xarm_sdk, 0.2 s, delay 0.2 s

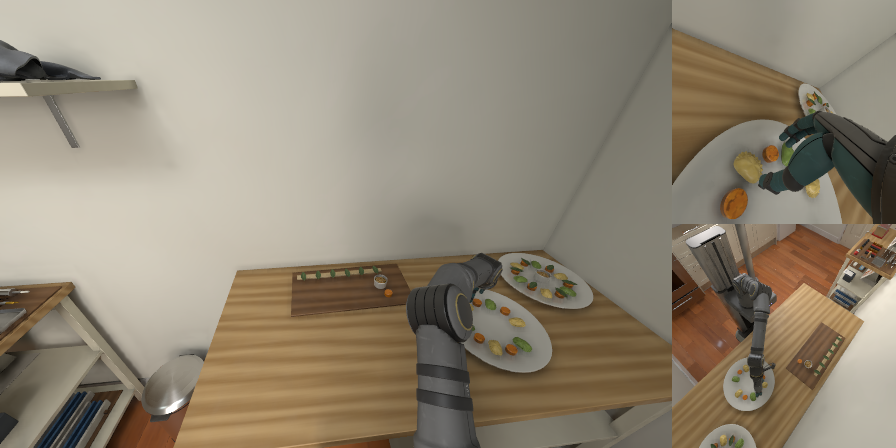R 544 -361 71, 0 0 -100, 60 -80 0, 52, tips 12 7 105, 18 71 105, 3 71 106. Base. Camera 29 150 689, 85 -8 -52, -9 -100 0
arm.set_servo_cartesian([544.3, -360.8, 71.2, -180.0, -0.1, 36.5])
arm.set_gripper_position(544)
arm.move_thumb(12.4, 7.1, 104.6)
arm.move_index(17.8, 71.3, 105.5)
arm.move_middle(3.1, 71.3, 105.7)
base.move(0.0, 0.0, 0.0)

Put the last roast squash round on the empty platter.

arm.set_servo_cartesian([582.6, -232.0, 71.6, -179.8, 0.2, 24.8])
arm.set_gripper_position(550)
arm.move_thumb(12.5, 7.3, 104.6)
arm.move_index(17.7, 71.7, 105.4)
arm.move_middle(3.2, 70.9, 105.7)
base.move(0.1, 0.1, 0.0)
